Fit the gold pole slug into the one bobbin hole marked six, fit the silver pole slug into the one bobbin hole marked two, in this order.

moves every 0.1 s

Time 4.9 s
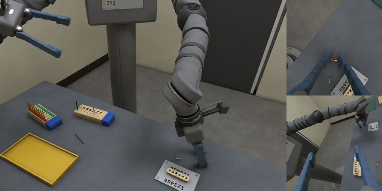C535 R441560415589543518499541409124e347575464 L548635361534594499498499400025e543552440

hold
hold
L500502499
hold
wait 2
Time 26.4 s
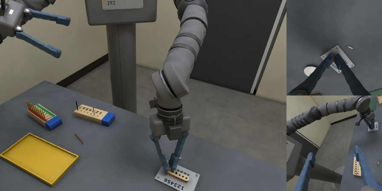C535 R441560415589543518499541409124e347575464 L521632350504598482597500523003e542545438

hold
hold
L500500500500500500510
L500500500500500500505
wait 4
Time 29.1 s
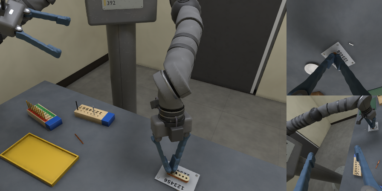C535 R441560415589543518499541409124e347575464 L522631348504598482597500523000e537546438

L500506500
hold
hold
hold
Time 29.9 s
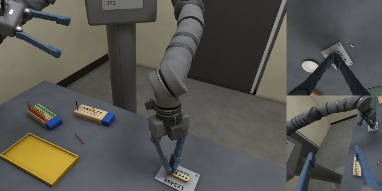C535 R441560415589543518499541409124e347575464 L522630348509597479592500540000e539545438

L504489504487452500500
L505490506485447502500
L507491508483445505500e519491501
L507492509482445508500
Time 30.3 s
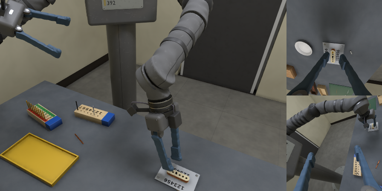C535 R441560415589543518499541409124e347575464 L524627350522593472553513584032e546540438

L508492510482446511500
L508494511482447514500
L508496511482448517500
L509498512482448520500
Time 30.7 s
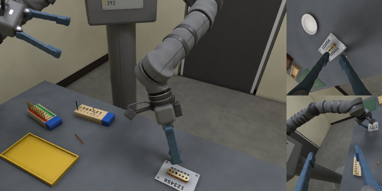C535 R441560415589543518499541409124e347575464 L526625353526591467493536593032e553538439

L508500511484449522500
L508502511485450524500
L507504510487450526500
L506505509489451528500
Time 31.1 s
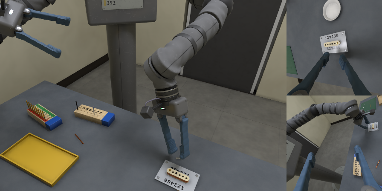C535 R441560415589543518499541409124e347575465 L529626357520591465435539565032e564541442

L505507508491451530500
L504509506493453531500
L503511504496456531500
L502511503498462528500e518530517
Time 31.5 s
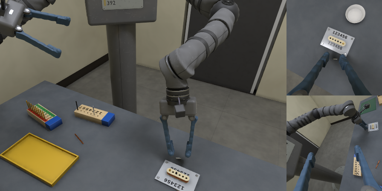C535 R441560415589543518499541409124e347575465 L530629359506594466402513517032e573550447

L501508501499474519500
L501504501500486510500
hold
hold
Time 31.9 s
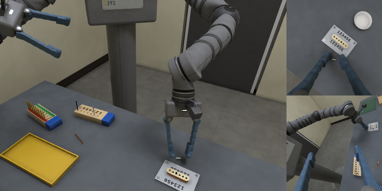C535 R441560415589543518499541409124e347575464 L530630359500594466400500500032e575555450

hold
L499506500500502500492
L499511501500503500500
L499514501
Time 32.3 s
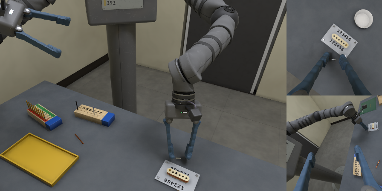C535 R441560415589543518499541409124e347575464 L530632359499594466400500502028e575556451

L499513501500502500500
L499510500
L499508500
L500505500
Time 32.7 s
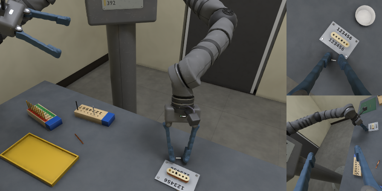C535 R441560415589543518499541409124e347575464 L530635359499594466400500503024e574558451

hold
L500502500500500500490
L500502500500500500490
L500502500500500500490
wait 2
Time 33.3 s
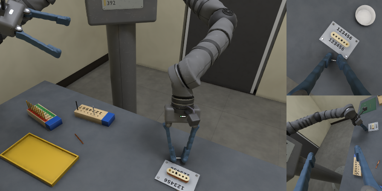C535 R441560415589543518499541409124e347575464 L530636359499594466400500503015e574558451

L500501500500500500493
hold
hold
hold
L500501500500500500504
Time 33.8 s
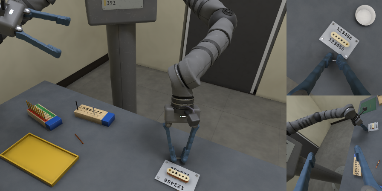C535 R441560415589543518499541409124e347575464 L530636359499594466400500503013e574558451

hold
L500501500500500500504
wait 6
L500493499500496500500
L500485497500491500500
L498475488499482499500
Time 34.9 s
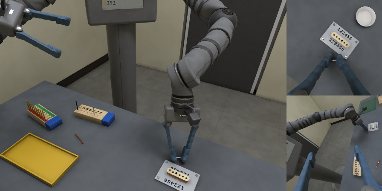C535 R441560415589543518499541409124e347575464 L530634359500594466400500499013e574557450

L497473479499473498500
L495477471498468498500e457480477
L494486468497467498500e447482476
L495494470495469497500e445485480
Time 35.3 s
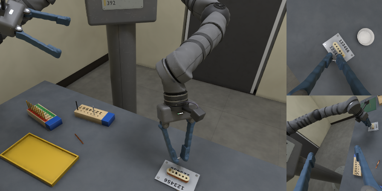C535 R441560415589543518499541409124e347575464 L529627352511594467404501472013e562551444

L496501475495472497500e446491485
L497505483494477498500e455495490
L499507489495482498500e466498494
L500505494496489499500
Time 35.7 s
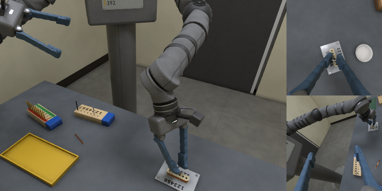C535 R441560415589543518499541409124e347575464 L527628344524591467419500442013e546549440

hold
hold
hold
hold
L500503501
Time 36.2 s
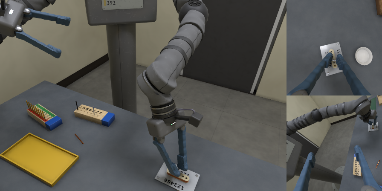C535 R441560415589543518499541409124e347575464 L527628344526591466422500438013e544549439

L500505501
L500506500
L499505500
hold
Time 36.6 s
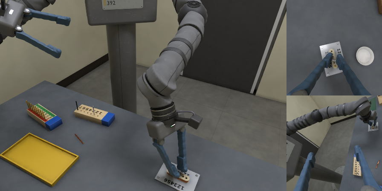C535 R441560415589543518499541409124e347575464 L527630344526591467422500438013e543550439

hold
hold
L500500500500500500510
L500500500500500500508
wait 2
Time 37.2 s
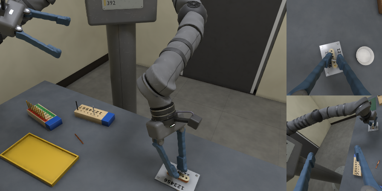C535 R441560415589543518499541409124e347575464 L527630344526591466422500438020e543550439

hold
hold
hold
L500495500500502501500
L500491500500506502500
